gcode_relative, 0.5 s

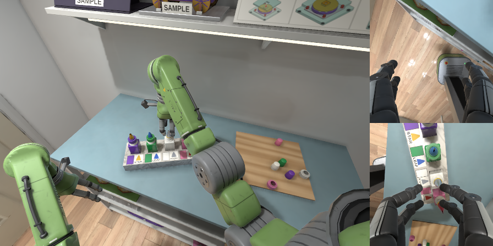R 563 -27 198, 1 0 -100, 98 -20 1, 32, tips 18 -24 146, 18 24 146, -18 24 146, -18 -24 147. L 395 334 74, 0 0 -100, 0 -100 0, 126, tips 18 74 147, 18 -74 147, -18 -74 147, -18 74 147. Base. Head -10 45. Camera 113 -13 676, 70 -12 -71, -17 -99 0

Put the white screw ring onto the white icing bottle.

T1 G91 G1 X10.7 Y-114.7 Z-4.5 A-0.3 B-0.1 C25.5 S32.2
